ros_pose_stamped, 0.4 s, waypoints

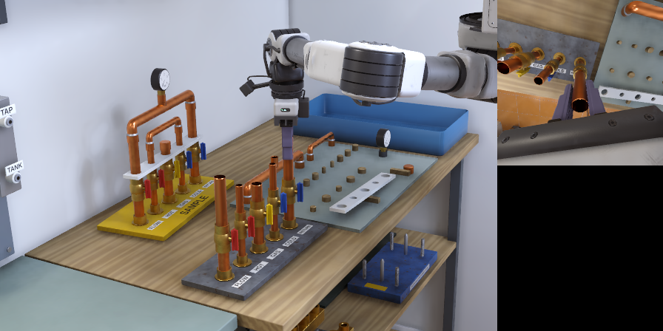R 623 109 186, 0 0 -100, 42 -91 0, 21. Base. Camera -157 1541 756, 49 -80 -34, -86 -51 -4
pose: {position: {x: 0.6225, y: 0.1086, z: 0.1862}, orientation: {x: 0.976, y: 0.217, z: 0.002, w: 0.001}}
gripper: {position: 0.0213}
base: {forward: 0.0000, left: 0.0000, turn_left: 0.000}

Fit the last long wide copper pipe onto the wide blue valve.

pose: {position: {x: 0.6236, y: 0.1085, z: 0.1832}, orientation: {x: 0.976, y: 0.217, z: 0.003, w: 0.001}}
gripper: {position: 0.0353}
